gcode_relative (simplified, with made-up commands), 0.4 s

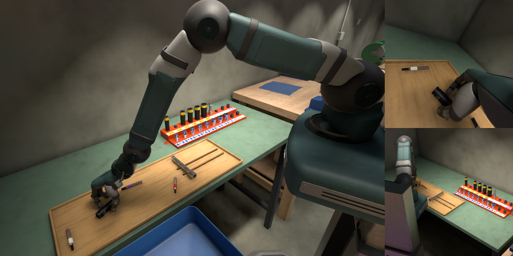R 615 305 24, -4 20 -98, 98 20 0, 22, tips 15 21 124, 16 72 125, 7 44 72. Base. Camera 147 557 554, 44 -75 -49, -87 -49 -3

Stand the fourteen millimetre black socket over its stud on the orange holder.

G91 G1 X0.4 Y-0.7 Z17.3
